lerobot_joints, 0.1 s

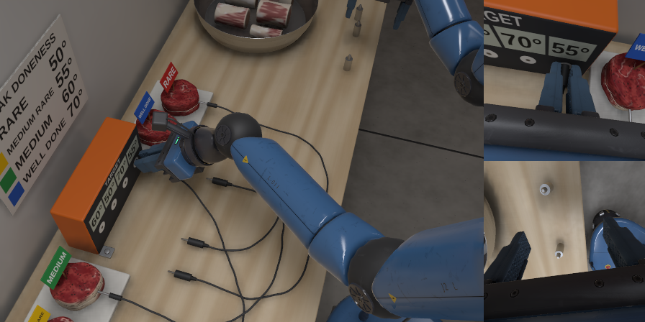R joints 46 8 107 1 -109 -144, 368 -513 103, 9 -7 -99, -99 -15 -8, 94. L joints -31 17 71 -39 -50 -127, 646 2 58, 79 9 -61, 12 -99 0, 12. Torso joints 791. Base. Camera 259 463 848, 23 -54 -81, -92 -40 1
{"right_j1.pos": 46.1, "right_j2.pos": 8.2, "right_j3.pos": 107.2, "right_j4.pos": 1.1, "right_j5.pos": -109.1, "right_j6.pos": -144.1, "right_grip.pos": 100, "left_j1.pos": -30.8, "left_j2.pos": 17.2, "left_j3.pos": 71.1, "left_j4.pos": -39.0, "left_j5.pos": -50.0, "left_j6.pos": -127.3, "left_grip.pos": 12, "t1.pos": 790.6, "forward.pos": 0.0, "left.pos": 0.0, "turn_left.pos": 0.0}

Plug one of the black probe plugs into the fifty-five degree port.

{"right_j1.pos": 45.8, "right_j2.pos": 8.4, "right_j3.pos": 106.7, "right_j4.pos": 0.9, "right_j5.pos": -109.0, "right_j6.pos": -143.8, "right_grip.pos": 100, "left_j1.pos": -30.2, "left_j2.pos": 18.3, "left_j3.pos": 69.1, "left_j4.pos": -40.1, "left_j5.pos": -48.2, "left_j6.pos": -126.4, "left_grip.pos": 0, "t1.pos": 790.6, "forward.pos": 0.1, "left.pos": 0.0, "turn_left.pos": 0.0}
